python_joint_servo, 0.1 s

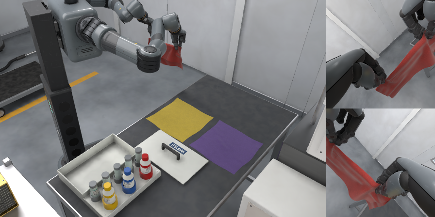R joints 38 78 -41 131 64 -56 30, 532 -171 249, 3 0 -100, 83 56 2, 0, tips 15 40 124, 24 53 125, 6 50 126, -14 43 56. L joints 67 38 -70 128 40 -106 104, 470 -23 256, 0 0 -100, -99 -17 0, 0, tips 15 -44 123, 24 -51 124, 6 -51 125, -14 -43 56. Torso joints 730. Base. Camera -299 -1449 1039, 39 67 -63, 86 -50 0
right.servo_j([0.655, 1.367, -0.712, 2.284, 1.108, -0.981, 0.516])
right.gripper.move(0.000)
right.move_thumb(0.015, 0.040, 0.124)
right.move_index(0.024, 0.053, 0.125)
right.move_middle(0.006, 0.050, 0.126)
right.move_ring(-0.014, 0.043, 0.056)
left.servo_j([1.171, 0.663, -1.220, 2.240, 0.703, -1.854, 1.815])
left.gripper.move(0.000)
left.move_thumb(0.015, -0.044, 0.123)
left.move_index(0.024, -0.051, 0.124)
left.move_middle(0.006, -0.051, 0.125)
left.move_ring(-0.014, -0.043, 0.056)
torso.move(0.730)
base.move(0.000, 0.000, 0.000)

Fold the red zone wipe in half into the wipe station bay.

right.servo_j([0.652, 1.369, -0.710, 2.288, 1.101, -0.983, 0.528])
right.move_thumb(0.021, 0.075, 0.107)
right.move_index(0.023, 0.035, 0.117)
right.move_middle(0.006, 0.032, 0.115)
right.move_ring(-0.013, 0.043, 0.056)
left.servo_j([1.171, 0.663, -1.221, 2.241, 0.702, -1.852, 1.812])
left.move_thumb(0.022, -0.074, 0.107)
left.move_index(0.023, -0.038, 0.117)
left.move_middle(0.006, -0.035, 0.116)
left.move_ring(-0.013, -0.043, 0.056)
base.move(0.000, 0.000, -0.094)
